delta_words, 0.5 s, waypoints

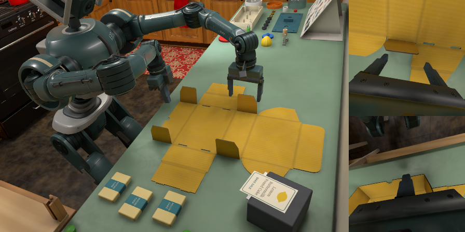R -106 633 938, 15 99 -8, 41 1 91, 0. L 184 630 910, -1 100 0, -87 0 50, 96. Base. Camera 675, -8 61 79, 99 12 0

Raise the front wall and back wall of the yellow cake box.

R right 29 down 8 away 38 tipaway 0 L left 3 down 7 near 41 ccw 5 B500500500
